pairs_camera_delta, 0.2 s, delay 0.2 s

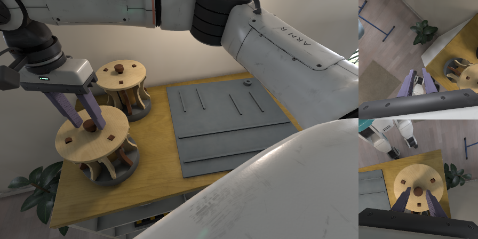R -230 8 416, 2 65 76, -99 -7 9, 52. L -445 130 261, 1 64 76, 43 -69 58, 28. Base. Head -32 50. Camera 533, 0 -64 -77

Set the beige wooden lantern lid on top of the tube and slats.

R: position x=-1 y=-44 z=-53 grip=+38 | L: position x=+0 y=+0 z=+0 rotation rx=+0.1 ry=+0.0 rz=+0.0 | base forward=+0 left=+0 turn_left=+0.0
